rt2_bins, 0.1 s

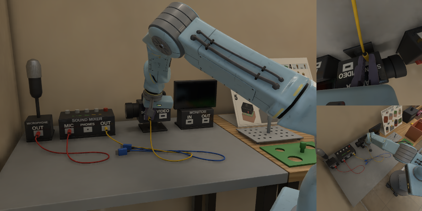R 691 -229 74, 36 -19 -91, 66 74 10, 9. Camera 63 598 372, 56 -79 -24, -82 -58 0

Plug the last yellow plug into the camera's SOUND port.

0 128 128 128 128 128 128 255
